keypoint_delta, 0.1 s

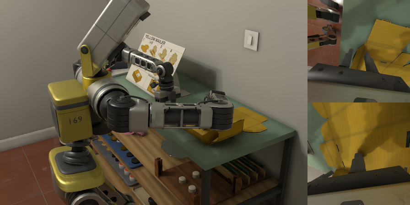R 203 735 1349, -13 87 48, 48 48 -74, 0. L 55 706 1422, 10 98 -15, 84 0 53, 36. Base. Camera 751, -1 41 91, 100 3 0

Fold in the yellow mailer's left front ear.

R500509500501502498501502498 L538512528505498491505497491 B500500500
